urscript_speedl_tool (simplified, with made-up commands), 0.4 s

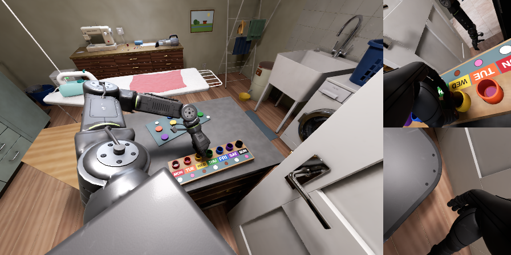R 167 1008 -281, -31 87 -39, 67 49 57, 81, tips 13 -10 103, 18 89 104, 3 90 105, -11 90 102, -24 88 86. L 33 513 317, 0 100 0, -63 0 78, 6, tips 15 -25 90, 15 -51 91, 5 -37 56, -8 -34 50, -18 -34 45. Base. Head 48 47. Camera 1362, 0 73 68, 100 0 0

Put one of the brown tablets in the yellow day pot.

right: speedl(in_tool([0.000, 0.000, 0.000, 0.00, 0.00, 0.00]), a=5)
right: rq_move(0)
right: set_thumb([0.000, 0.000, 0.000])
right: set_index([0.000, 0.000, 0.000])
right: set_middle([0.000, 0.000, 0.000])
right: set_ring([0.000, 0.000, 0.000])
right: set_little([0.000, 0.000, 0.000])
left: speedl(in_tool([0.002, 0.001, 0.021, 0.00, 0.00, 0.00]), a=5)
left: rq_move(255)
left: set_thumb([0.000, 0.000, 0.000])
left: set_index([0.000, 0.000, 0.000])
left: set_middle([0.000, 0.000, 0.000])
left: set_ring([0.000, 0.000, 0.000])
left: set_little([0.000, 0.000, 0.000])
set_base([0.000, 0.000, 0.000])
set_head([0.00, 0.00])
